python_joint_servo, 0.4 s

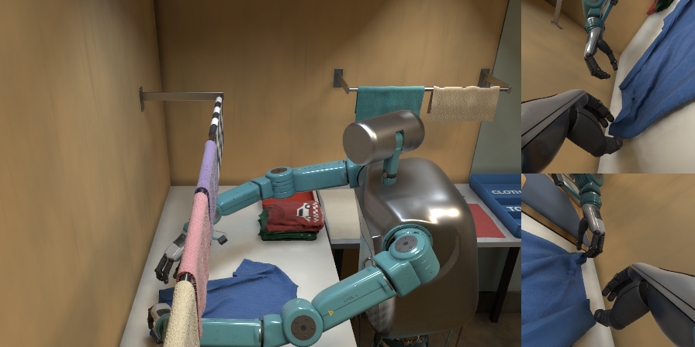R joints 92 6 -82 48 79 -35 -15, 733 26 80, 29 10 -95, 59 77 26, 27, tips 15 26 124, 21 68 125, 4 68 125. L joints 74 18 -22 36 81 -64 -83, 738 208 40, 35 -22 -91, -36 86 -35, 30, tips 15 -25 124, 21 -69 125, 4 -69 125. Torso joints 198. Base. Camera 453 1142 986, 1 -89 -45, -100 -1 0
right.servo_j([1.604, 0.110, -1.426, 0.840, 1.381, -0.612, -0.254])
right.gripper.move(0.027)
right.move_thumb(0.015, 0.026, 0.124)
right.move_index(0.021, 0.068, 0.125)
right.move_middle(0.004, 0.068, 0.125)
left.servo_j([1.284, 0.313, -0.384, 0.624, 1.411, -1.118, -1.454])
left.gripper.move(0.030)
left.move_thumb(0.015, -0.025, 0.124)
left.move_index(0.021, -0.069, 0.125)
left.move_middle(0.004, -0.069, 0.125)
torso.move(0.198)
base.move(0.000, 0.000, 0.000)

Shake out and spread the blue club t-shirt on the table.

right.servo_j([1.608, 0.194, -1.421, 0.952, 1.390, -0.645, -0.311])
right.move_index(0.021, 0.067, 0.125)
right.move_middle(0.004, 0.069, 0.125)
left.servo_j([1.284, 0.304, -0.381, 0.599, 1.412, -1.110, -1.476])
base.move(0.000, 0.000, -0.001)
